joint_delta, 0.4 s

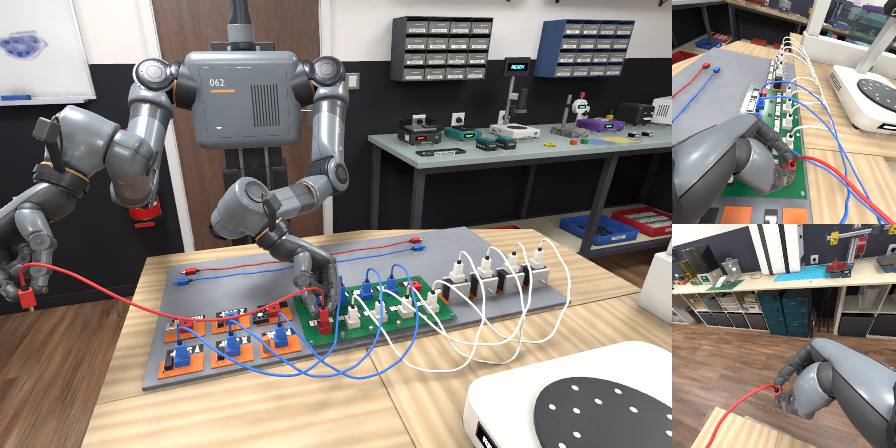R joints 36 14 -8 88 -11 -90 114, 722 -271 181, 64 26 -72, 12 -96 -25, 0, tips 13 35 123, 24 57 125, 6 45 64, -14 43 56. L joints 38 0 -35 68 -21 -102 166, 665 108 56, 71 5 -70, 34 -90 27, 0, tips 14 -35 123, 24 -58 125, 6 -45 63, -14 -43 56. Torso joints 690. Base. Camera 1190 36 444, -90 17 -41, 19 98 -1

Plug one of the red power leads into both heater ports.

R502500500496501501500500t505513497i499488495m500500500r500499500 L498499504491506513504500t505478492i498521491m500500500r500500500
